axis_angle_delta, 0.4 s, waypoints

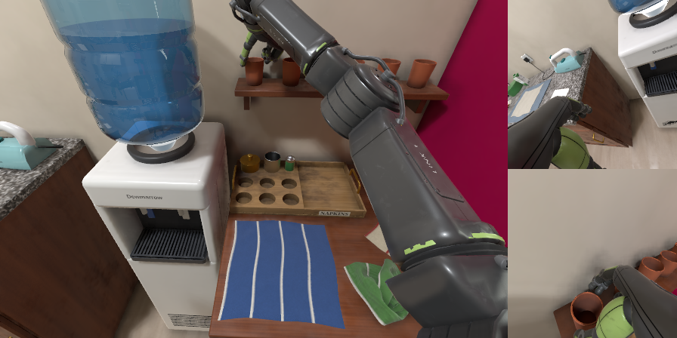R 716 -372 386, 53 9 -85, 17 -99 0, 63, tips 15 8 125, 23 87 126, 6 86 125, -10 40 66, -22 39 59. L 427 284 255, 0 0 -100, -100 0 0, 96, tips 15 12 123, 21 -106 124, 4 -106 125, -13 -107 122, -28 -104 102. Base. Head -28 38. Camera 99 -40 553, 69 -37 -62, -47 -88 0

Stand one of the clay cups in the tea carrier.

right position: 0.0 0.0 -0.4; rotation: 0.69 0.71 -0.15 0.1; gripper: 6.5; thumb: 0.0 -0.2 0.0; index: 0.0 0.0 0.0; middle: 0.0 0.1 0.0; ring: 0.0 0.0 0.1; little: 0.1 0.0 -0.1
left position: 0.0 0.0 0.0
base: 0.0 0.0 0.0
head: 0.0 0.1
